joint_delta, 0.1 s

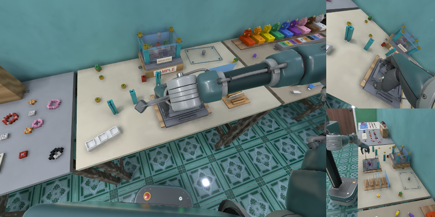R joints 102 34 -110 133 49 -67 86, 417 23 102, 0 0 -100, 91 42 0, 32, tips 15 15 125, 16 79 126, 6 44 74, -10 40 66, -22 40 59. Torso joints 615. Base. Head 3 57. Camera 123 1 543, 55 3 -84, 6 -100 0

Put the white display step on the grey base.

R482417517500491463549499t500500500i500500500m500500500r500500499l500499501 T505 B500500500
